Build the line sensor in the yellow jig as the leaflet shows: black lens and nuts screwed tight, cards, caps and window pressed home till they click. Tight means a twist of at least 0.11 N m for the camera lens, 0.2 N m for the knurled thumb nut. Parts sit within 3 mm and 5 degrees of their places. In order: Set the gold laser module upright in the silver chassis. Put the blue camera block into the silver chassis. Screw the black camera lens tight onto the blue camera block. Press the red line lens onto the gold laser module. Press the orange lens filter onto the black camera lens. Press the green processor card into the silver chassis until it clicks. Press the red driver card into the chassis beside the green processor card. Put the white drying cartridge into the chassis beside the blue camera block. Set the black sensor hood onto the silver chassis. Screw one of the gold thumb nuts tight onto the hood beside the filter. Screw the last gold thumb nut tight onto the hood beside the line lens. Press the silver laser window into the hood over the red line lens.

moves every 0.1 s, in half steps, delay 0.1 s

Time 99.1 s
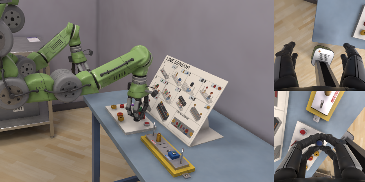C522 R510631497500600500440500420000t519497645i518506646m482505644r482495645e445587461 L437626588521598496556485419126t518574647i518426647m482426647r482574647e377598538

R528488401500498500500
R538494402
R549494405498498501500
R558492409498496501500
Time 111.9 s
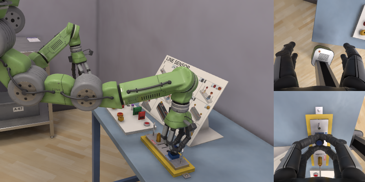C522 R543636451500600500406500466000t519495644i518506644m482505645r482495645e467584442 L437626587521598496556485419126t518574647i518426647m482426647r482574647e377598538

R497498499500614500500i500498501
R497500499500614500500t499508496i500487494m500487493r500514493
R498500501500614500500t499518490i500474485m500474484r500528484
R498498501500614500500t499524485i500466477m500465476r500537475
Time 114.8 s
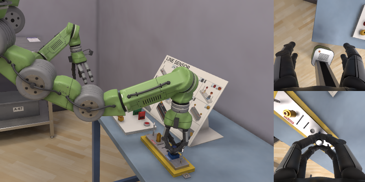C522 R543636451500600500595500468000t519493645i518506645m482506645r482493646e468593442 L437626587521598496556485419126t518574647i518426647m482426647r482574647e377598538

Rt499490502i500513502m500512502r500487502
Rt500497500i500504500m500504500r500495500
Rt500501500r500501500
R499492498i500498500m500499500r500502500
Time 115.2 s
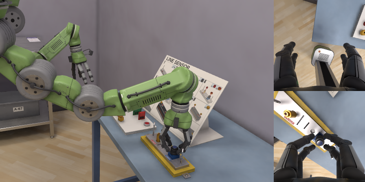C522 R543636451500600500595500468025t518480647i518520647m482520647r482480647e468593442 L437626588521598496556485419126t518574647i518426647m482426647r482574647e377598538

R497480499t500501500m500499500
R497472499500474500500i500499500
R497472499500430500500
R497478499500398500500
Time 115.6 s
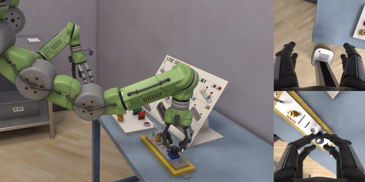C522 R543633451500600500597500475021t518482647i518519647m482519647r482481647e469592443 L437626587521598496556485419126t518574647i518426647m482426647r482574647e377598538

R497488499500386500500
R497496499500384500500
R497500499500386500500
R497498499500386500500
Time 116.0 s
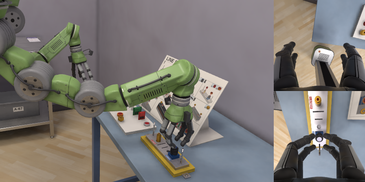C522 R543630451500600501585500553021t518482647i518518647m482518647r482482647e469589442 L437626587521598496556485419126t518574647i518426647m482426647r482574647e377598538

R497496499499386498500
R497498499499386498500
R497500499500384500500
R497498499498386501500
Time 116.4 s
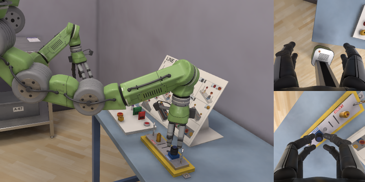C522 R543630451500600500516500599021t518482647i518518647m482518647r482482647e468587442 L437626587521598496556485419126t518574647i518426647m482426647r482574647e377598538

R497498499500386500500
R498498501500388500500
R497498499500386500500
R496498500500386500500
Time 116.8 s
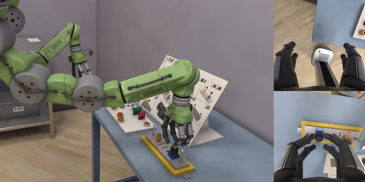C522 R543630451500600500436500577021t518482647i518518647m482518647r482482647e468584442 L437626587521598496556485419126t518574647i518426647m482426647r482574647e377598538

R497498499499386498500
R497498499499386498500e497480499
R497498499500386500500
R498498501500386500500
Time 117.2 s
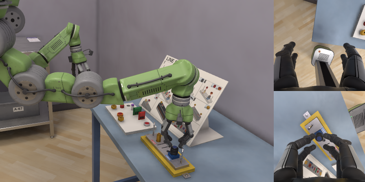C522 R543630451500600500400500502021t518482647i518518647m482518647r482482647e467581443 L437626587521598496556485419126t518574647i518426647m482426647r482574647e377598538

R497500499500386500500
R497498499500386500500
R497498499500386500500
R497498499500384500500
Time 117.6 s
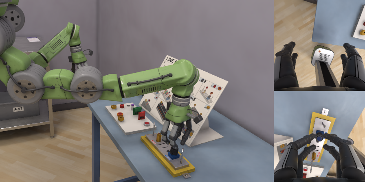C522 R543631451500600500432499426021t518482647i518518647m482518647r482482647e467577442 L437626588521598497556485419126t518574647i518426647m482426647r482574647e377598537

R497498499500386500500
R497498499502386499500
R497498499502386499500e500492500
R497504499500412500500
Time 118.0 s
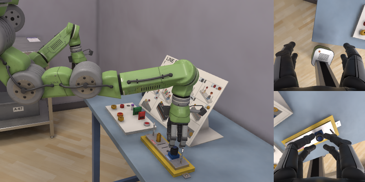C522 R543630451500600500512500401021t518482647i518518647m482518647r482482647e466573442 L437626588521598496556485419126t518574647i518426647m482426647r482574647e377598537

R497514499500456500500
R497522499
R497524499
R497518499
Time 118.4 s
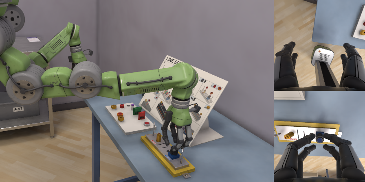C522 R543634451500600500551500414021t518482647i518518647m482518647r482482647e466574442 L437626588521598496556485419126t518574647i518426647m482426647r482574647e377598537

R499508498
hold
hold
hold
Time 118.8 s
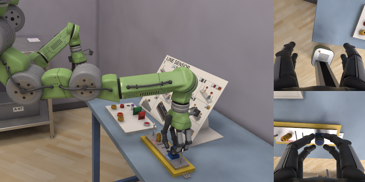C522 R543636451500600500550500413021t518482647i518518647m482518647r482482647e466575442 L437626587521598496556485419126t518574647i518426647m482426647r482574647e377598537

hold
Rt500505500i500495500m500495500r500505500
hold
Rt500505500i500495500m500495500r500505500
Rt500505500i500495500m500495500r500505500
Rt500505500i500495500m500495500r500505500
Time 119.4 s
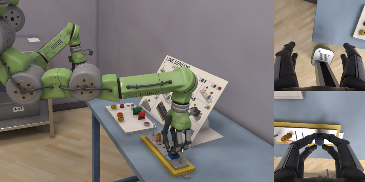C522 R543636451500600500550500413011t518487647i518514647m482514647r482486647e466575442 L437626588521598496556485419126t518574647i518426647m482426647r482574647e377598537

Rt500505500i500495500m500495500r500505500
Rt500506500i500494500m500494500r500505500
Ri500499500m500494500r500506500
Rt500505497i500492496m500492496r500507496
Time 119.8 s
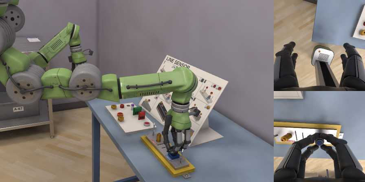C522 R543636451500600500550500413002t518492647i518510648m482510647r482491647e466575442 L437626587521598496556485419126t518574647i518426647m482426647r482574647e377598537

Rt500514492i500479489m500479489r500520489
Rt500522486i500468480m500469479r500530480
Rt500524486i500465478m500467478r500533479
R498496501500526500500i500467479
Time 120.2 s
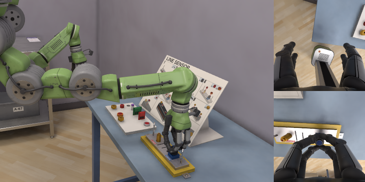C522 R543636451500600500550500413000t519495646i518506646m482506646r482494645e466576442 L437626587521598496556485419126t518574647i518426647m482426647r482574647e377598537

R498496501500572500500t499516491i500474485m500476486r500524486
R497498499500604500500t499515492i500476487m500478488r500522488
R497498499500612500500t499516491i500474485m500476486r500524486
R496498500500614500500t499518490i500471483m500473484r500527484
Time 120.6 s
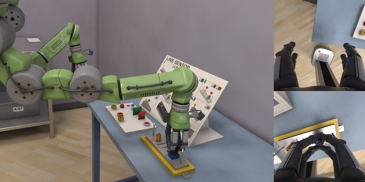C522 R543636451500600500507500400000t519496645i518506646m482506645r482495645e466578442 L437626587521598496556485419126t518574647i518426647m482426647r482574647e377598537

R497498499500616500500t499521488i500469480m500470481r500530481
R497498499500616500500t499522486i500467478m500468479r500531479
R496498500500614500500t499521487
R497498502500614500500i500467479
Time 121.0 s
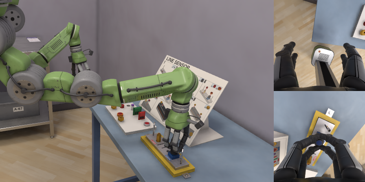C522 R543636451500600500429500430000t519497645i518506646m482505645r482495645e466581442 L437626587521598496556485419126t518574647i518426647m482426647r482574647e377598537

R497498502500616500500
R498498501500616500500
R498498501500614500500
R498498501500614500500
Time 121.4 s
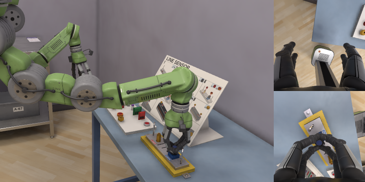C522 R543636451500600500400500508000t519496645i518506646m482505645r482495645e467585442 L437626587521598496556485419126t518574647i518426647m482426647r482574647e377598537

R498498501500616500500
R497498499502616499500
R497498499502616499500
R497498499500614500500
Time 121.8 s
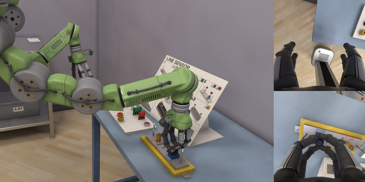C522 R543636451500600500441500581000t519496645i518506646m482505645r482495645e467587442 L437626587521598496556485419126t518574647i518426647m482426647r482574647e377598537

R498498501500614500500
R498496501500616500500
R497498499500616500500
R497498499502616499500
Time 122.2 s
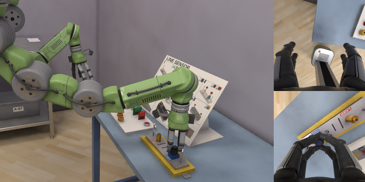C522 R543637451500600500523500597000t519496645i518506646m482505645r482495645e468589443 L437626587521598496556485419126t518574647i518426647m482426647r482574647e377598537

R497498499502614499500
R497498499500614500500r500531480
R496498500500614500500
R496498500500614500500
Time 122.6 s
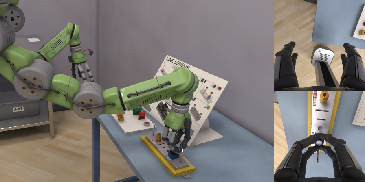C522 R543637451500600500589500545000t519496645i518506646m482505645r482495645e468591442 L437626587521598497556485419126t518574647i518426647m482426647r482574647e377598537

R498498501500616500500
R498496501500588500500
R497496499502542499500
R497498499502512499500t499519489i500470482m500472483r500528483
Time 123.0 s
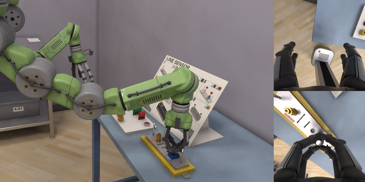C522 R543637451499600500595500469000t519496645i518506646m482505645r482495645e468592443 L437626587521598496556485419126t518574647i518426647m482426647r482574647e377598537

Rt499515492i500476487m500477488r500522488
hold
Rm500477487
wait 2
Rt499513493i500479488m500480489r500520489
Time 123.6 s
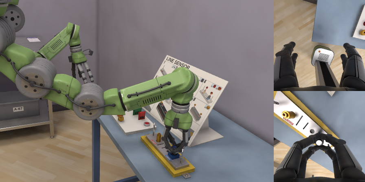C522 R543637451500600500593500464000t519496646i518506646m482506646r482495645e468592442 L437626587521598496556485419126t518574647i518426647m482426647r482574647e377598537

Rt499502497i500491494m500492495r500507495
Rt499490500i500506499m500507499r500493500
Rt499487501i500512501m500512501r500488501
Rt499488502i500513502m500513502r500487502
Rt499490502r500488502
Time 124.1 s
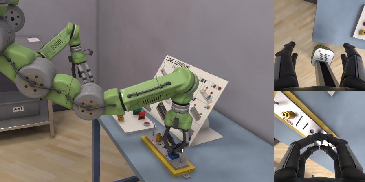C522 R543637451500600500593500464005t519490645i518511645m482510645r482490645e468592442 L437626587521598496556485419126t518574647i518426647m482426647r482574647e377598537

Rt499493501i500503500m500503500r500491501
Rt500498500r500498500
R497492499t500501500i500499500r500502500
R497480499t500503500r500503500
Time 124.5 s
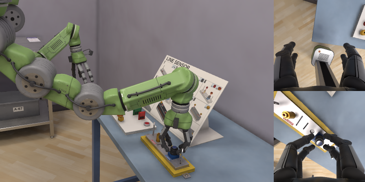C522 R543637451500600501593500465024t518479647i518519646m482518646r482479647e468592442 L437626588521598496556485419126t518574647i518426647m482426647r482574647e377598537

R497472499499476498500
R497472499499432498500
R497478499498400501500r500501500
R497488499498390501500
